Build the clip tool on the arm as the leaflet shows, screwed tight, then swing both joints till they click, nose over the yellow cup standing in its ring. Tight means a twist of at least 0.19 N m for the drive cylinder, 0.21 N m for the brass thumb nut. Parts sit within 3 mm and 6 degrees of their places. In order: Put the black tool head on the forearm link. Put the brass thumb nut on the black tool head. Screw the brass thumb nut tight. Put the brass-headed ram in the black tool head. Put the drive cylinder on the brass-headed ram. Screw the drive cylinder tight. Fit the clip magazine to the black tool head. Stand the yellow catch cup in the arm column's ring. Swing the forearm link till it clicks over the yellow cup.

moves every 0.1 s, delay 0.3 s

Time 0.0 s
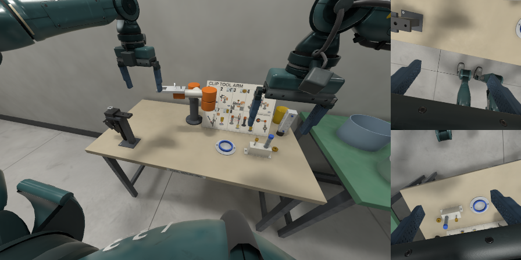C541 R552551314500600501403500526110e610508269 L457548366500600500596500473110e409506310 E515541

hold
B503501504
B510503514
B519506529
B528509543
B536512554
B541514563
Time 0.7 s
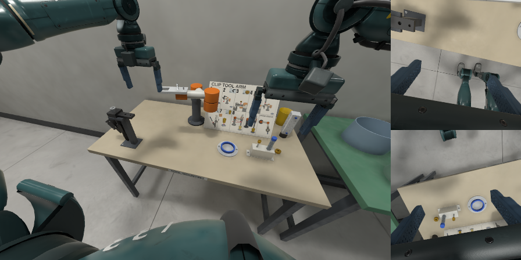C540 R552551314500600501403500526110e610508269 L457548366500600500596500473110e409506310 E515541

B545516569
B547517572
B547517572
B545516570
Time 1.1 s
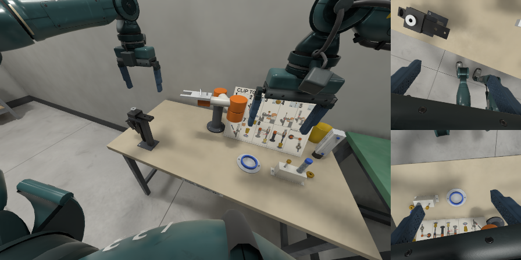C541 R552551314500600501403500526110e610508269 L457548366500600500596500473110e409506310 E515541

B541515564
B535513554
B528510543
B520506531
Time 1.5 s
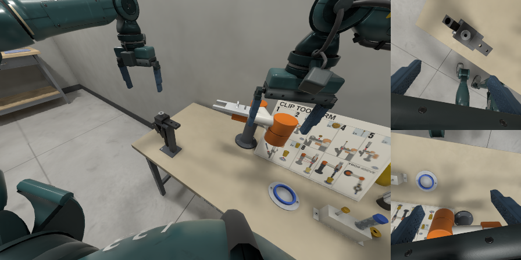C541 R552551314501600500403500526110e611508264 L457549366500600499596500473110e411506309 E515541

B511503517
hold
hold
hold
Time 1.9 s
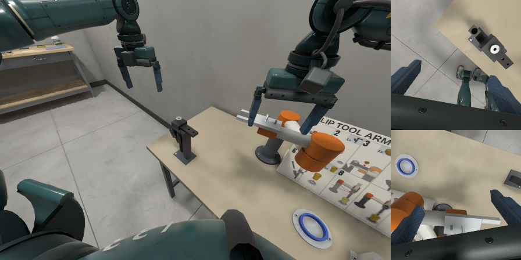C541 R552551314501600500403501526110e610508268 L457549366500600499596500473110e409506309 E515541

hold
hold
L506503500500492500500
L513506500500484500500
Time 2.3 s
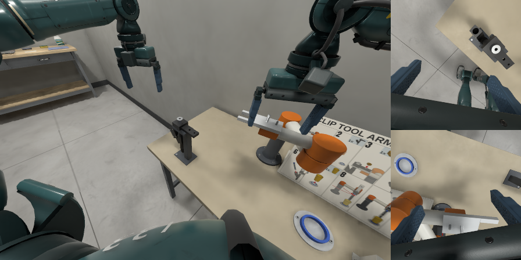C541 R552551314501600501403500526110e610508269 L457549366500600499596500473110e409506310 E515541

L520511501500478500500
L524514501500475500470
L528516501500472500500e517496507
L530517501500470500500e520496508
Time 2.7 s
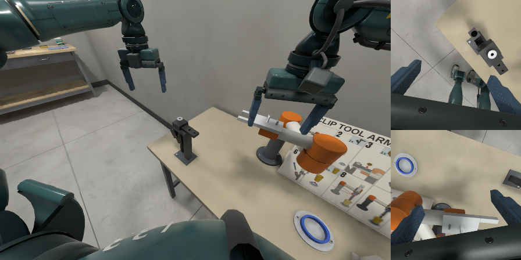C541 R552551314501600501403500526110e610508269 L463552366500600499600500499110e412505311 E515541

L531518501501470500500e521498509
L531520502501471499500e521500509
L528520501500473499500
L523519501500476499500
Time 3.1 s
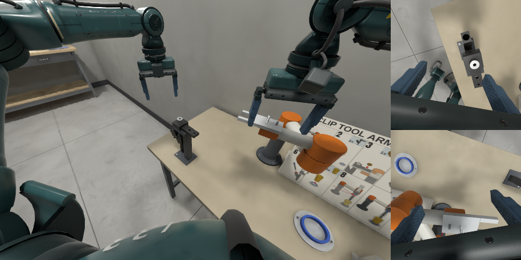C541 R552551314501600501403500526110e610508269 L476560366499600500591501541080e420504315 E515541

L516519501501482500500
L511519500500488500500
L506512500500494500500
hold
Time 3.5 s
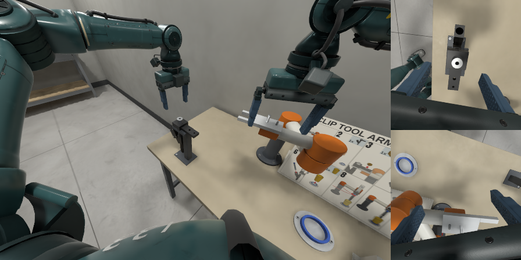C541 R552551314501600501403500526110e610508269 L485567366500600500575500567080e428505318 E515541

hold
hold
hold
L499515498500500499500
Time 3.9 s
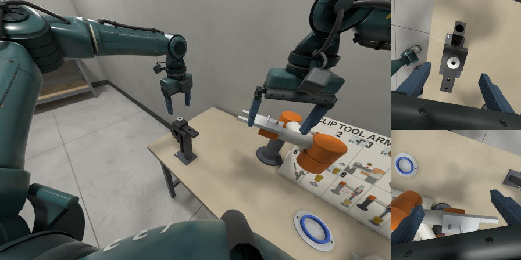C541 R552551314501600501403500526110e610508269 L486570366500600500571500571080e429506319 E515541

L498530496e496508503
L498537497e497513505
L500536499e496521507
L500531499
L499522500
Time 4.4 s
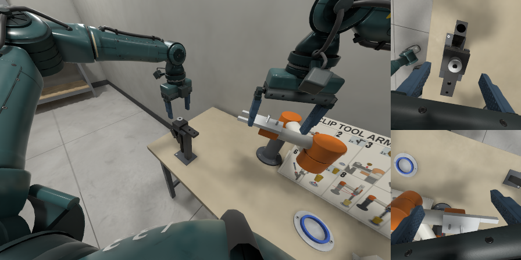C541 R552551314501600501403500526110e610508269 L486581365500600500571500571080e428510320 E515541

L500511500
hold
hold
L500499500500500500460
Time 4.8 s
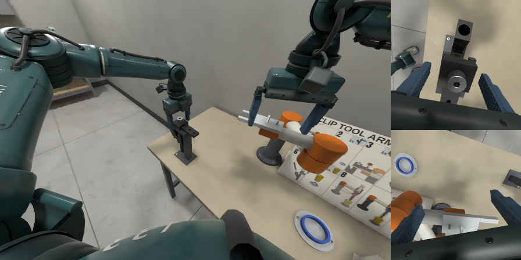C541 R552551314500600501403500526110e610508269 L486590365501600500571500571080e427516322 E515541

L500500500500500500460
L500500500500500500460
L500500500500500500460
L500500500500500500460
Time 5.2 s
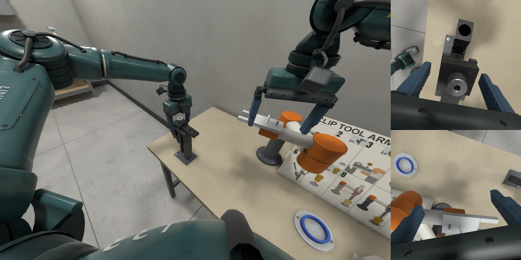C541 R552551314501600501403500526110e610508269 L486590365501600500571500571074e427516322 E515541

L500500500500500500460
L500499500500500500490
L500496500500500500490
L499493500500500500490
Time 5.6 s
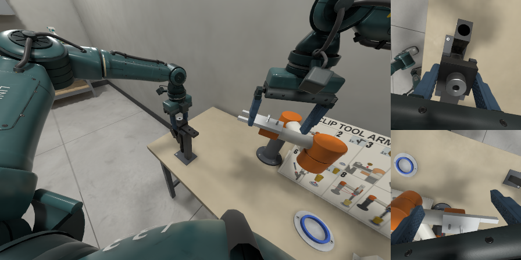C541 R552551314501600501403500526110e610508269 L486590365501600500571500571052e427516322 E515541

L496491504
L493490508
L487492513
L483492517
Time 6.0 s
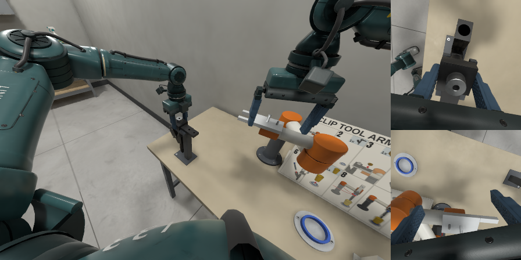C541 R552551314501600501403500526110e610508269 L485589366500600499571500571052e427516322 E515541

L480492519
L481494518
L488496511
L496497504
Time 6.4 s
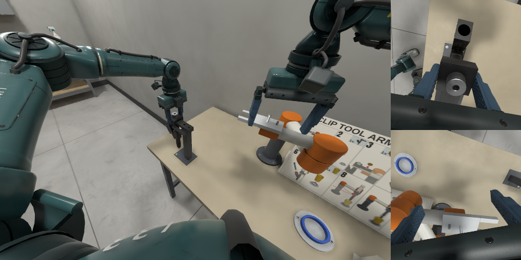C541 R552551314501600501403500526110e610508269 L477587374501600500571500571052e425517322 E515541

hold
hold
hold
hold
L501496499
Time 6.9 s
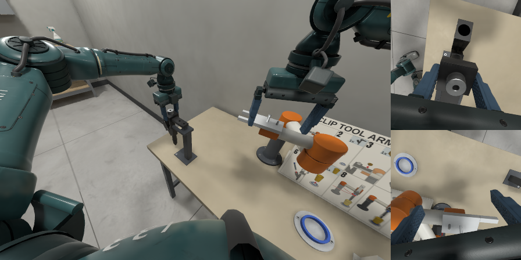C541 R552551314501600501403500526110e610508269 L475587376501600500571500571052e424518322 E515541

L501496498
hold
hold
hold
R508500490 L497489511501499500500
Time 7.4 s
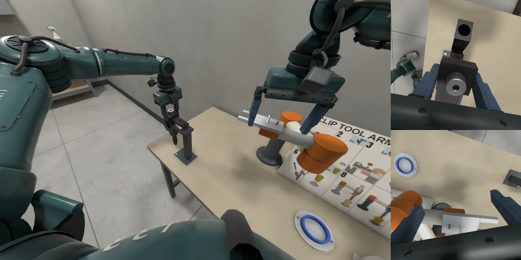C541 R552551314501600501403500526110e610508269 L475587375501600500571500571052e424518322 E515541

R517500479 L496480523501498500500e515496504
R522499473 L507472530501497501500e532497508
R524499471 L521468531501496501500e546501510
R523500473 L535464522501496500500e552498506
R519500477 L543462509501496500500e552494500
